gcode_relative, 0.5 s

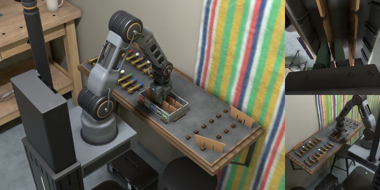R 413 10 68, 0 1 -100, 100 3 0, 13. Base. Camera -513 -939 1216, 50 58 -65, 76 -65 1

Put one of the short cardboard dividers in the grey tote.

G91 G1 X-3.5 Y-31.0 Z42.2 A0.0 B0.0 C1.5 S12.9
